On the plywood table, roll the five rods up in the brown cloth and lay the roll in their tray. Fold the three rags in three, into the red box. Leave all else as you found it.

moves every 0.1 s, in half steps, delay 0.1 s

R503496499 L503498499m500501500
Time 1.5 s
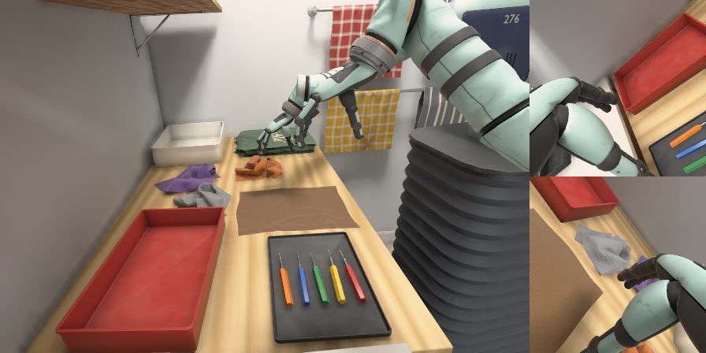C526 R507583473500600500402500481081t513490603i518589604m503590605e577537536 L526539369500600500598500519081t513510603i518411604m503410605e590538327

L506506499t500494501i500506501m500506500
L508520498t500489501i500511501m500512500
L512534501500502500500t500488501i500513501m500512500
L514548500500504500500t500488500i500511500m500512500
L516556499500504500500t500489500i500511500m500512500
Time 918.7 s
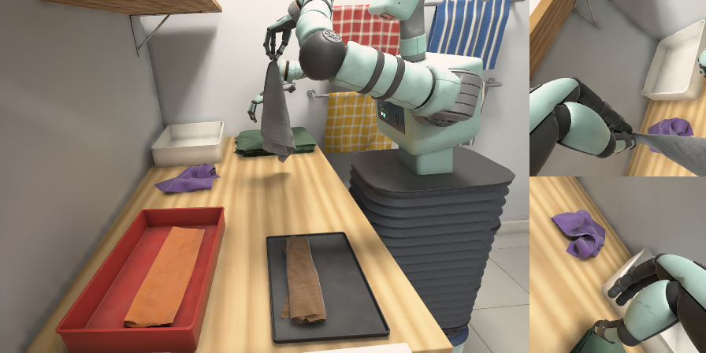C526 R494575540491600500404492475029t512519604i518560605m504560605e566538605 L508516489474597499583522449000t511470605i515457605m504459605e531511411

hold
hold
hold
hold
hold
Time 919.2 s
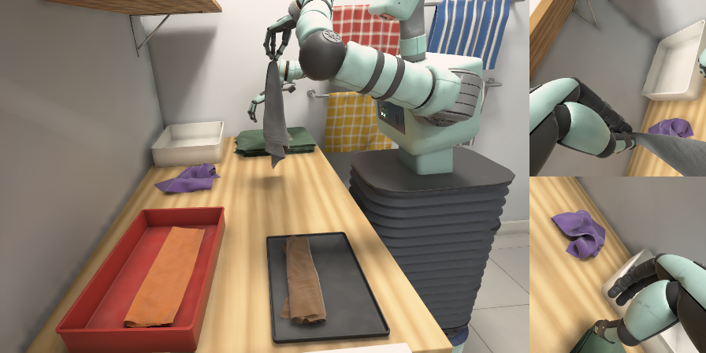C526 R494575541491600500404492475029t512519604i518560605m504560605e566538606 L508516489474596499583522449000t511470605i515457605m504459605e531511411

L504496498
hold
hold
hold
hold
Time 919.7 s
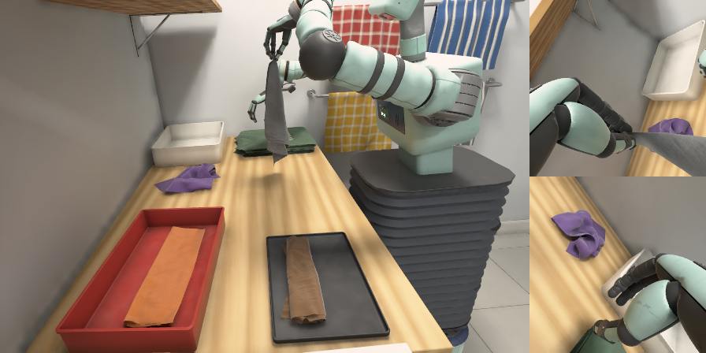C526 R494575541491600500404492475029t512519604i518560605m504560605e566538606 L508515489474596499583522449000t511470605i515457605m504459605e531511411

hold
hold
hold
hold
hold
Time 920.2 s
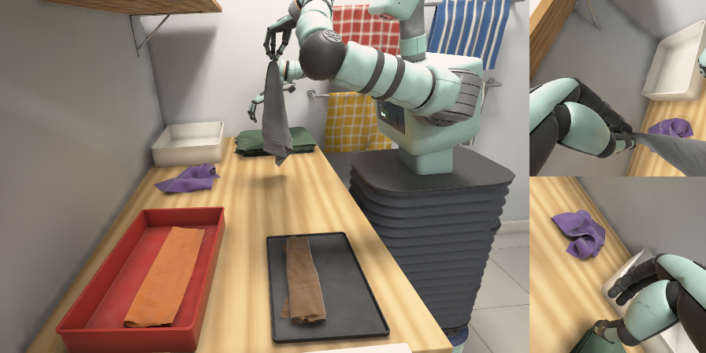C526 R494575541491600500404492475029t512519604i518560605m504560605e566538606 L508515489474596499583522449000t511470605i515457605m504459605e531511411

hold
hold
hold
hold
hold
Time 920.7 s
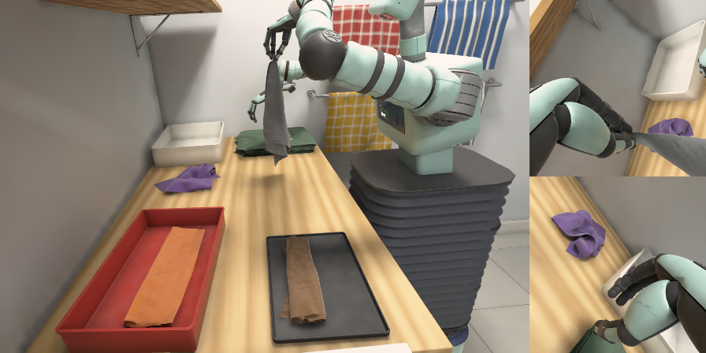C526 R494575541491600500404492475029t512519604i518560605m504560605e566538606 L508515489474596499583522449000t511470605i515457605m504459605e531511411

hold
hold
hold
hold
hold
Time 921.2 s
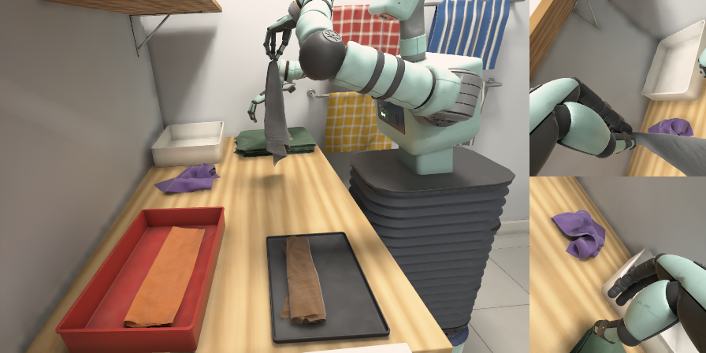C526 R494575541491600500404492475029t512519604i518560605m504560605e566538606 L508515489474596499583522449000t511470605i515457605m504459605e531511411

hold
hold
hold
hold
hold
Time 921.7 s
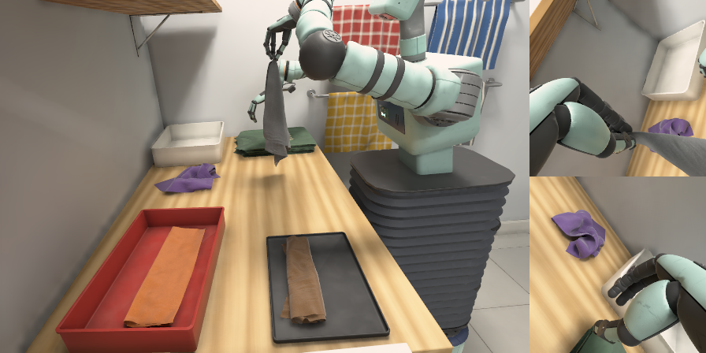C526 R494575541491600500404492475029t512519604i518560605m504560605e566538606 L508515489474596499583522449000t511470605i515457605m504459605e531511411

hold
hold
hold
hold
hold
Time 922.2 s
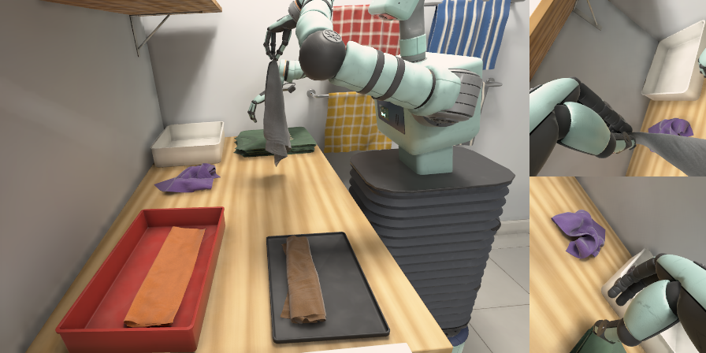C526 R494575541491600500404492475029t512519604i518560605m504560605e566538606 L508515489474596499583522449000t511470605i515457605m504459605e531511411

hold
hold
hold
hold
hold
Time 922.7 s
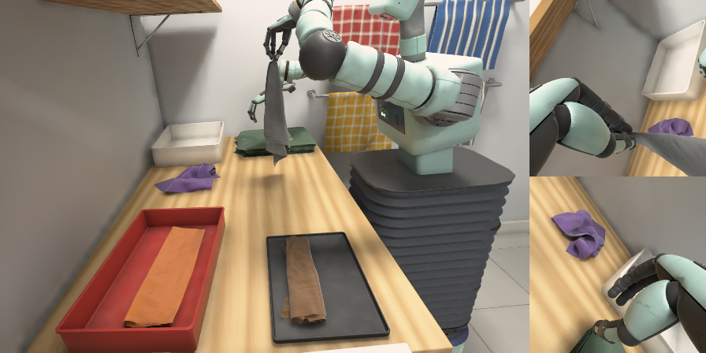C526 R494575541491600500404492475029t512519604i518560605m504560605e566538606 L508515489474596499583522449000t511470605i515457605m504459605e531511411

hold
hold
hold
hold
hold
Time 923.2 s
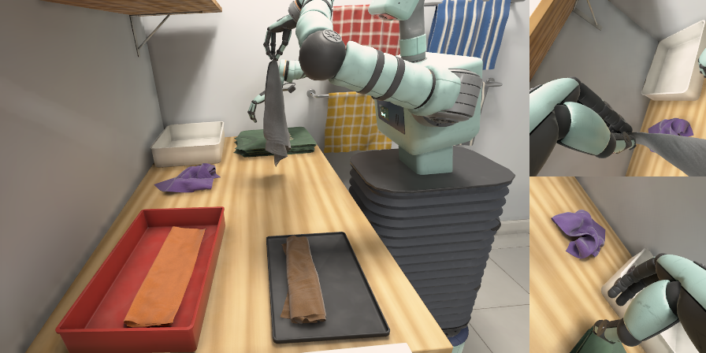C526 R494575541491600500404492475029t512519604i518560605m504560605e566538606 L508515489474596499583522449000t511470605i515457605m504459605e531511411

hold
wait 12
R503498495499494502500
R505500489496486502500
R506502485495480504500
R505502482492476504500
